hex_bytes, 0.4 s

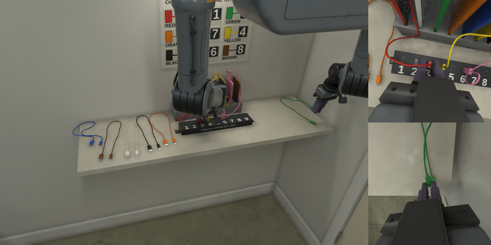R 614 656 1095, -12 97 19, 91 3 41, 11. L 83 678 1051, -13 87 48, 96 0 27, 21. Base. Camera 1514, 1 56 83, 100 -1 0

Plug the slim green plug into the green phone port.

88A6DA7BC84998E7C0FFE8037F97327FC80480BC6B800800800
